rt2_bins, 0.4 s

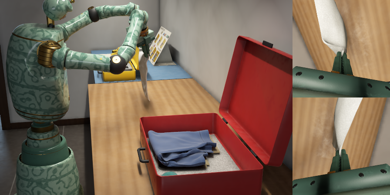R 576 -107 319, 22 23 -95, 89 34 29, 3. L 584 128 324, 16 -23 -96, -77 57 -27, 3. Base. Camera 165 -2096 731, 19 93 -30, 98 -20 -2

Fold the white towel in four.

0 128 128 128 128 128 128 255 128 128 128 128 128 128 255 128 128 128
